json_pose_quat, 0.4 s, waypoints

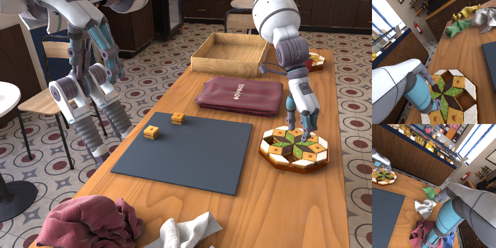R 573 -391 406, 0 0 -100, 100 0 0, 119, tips 21 -14 152, 30 130 154, 6 130 155. L 889 92 79, 1 1 -100, -82 57 0, 29, tips 21 -24 153, 22 -92 155, 8 -54 93. Base. Camera 1122 -764 652, -53 65 -54, 79 61 -5
{"right": {"position": [0.573, -0.391, 0.406], "rotation": [0.000, -0.707, -0.707, -0.001], "gripper": 0.119, "thumb": [0.021, -0.014, 0.152], "index": [0.030, 0.130, 0.154], "middle": [0.006, 0.130, 0.155]}, "left": {"position": [0.889, 0.092, 0.079], "rotation": [0.007, -0.463, 0.886, 0.004], "gripper": 0.029, "thumb": [0.021, -0.024, 0.153], "index": [0.022, -0.092, 0.155], "middle": [0.008, -0.054, 0.093]}, "base": [0.000, 0.000, 0.000]}

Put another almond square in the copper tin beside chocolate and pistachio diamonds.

{"right": {"rotation": [0.000, -0.707, -0.707, 0.000]}, "left": {"position": [0.739, 0.065, 0.084], "rotation": [0.004, -0.357, 0.934, 0.003], "middle": [0.008, -0.054, 0.092]}}
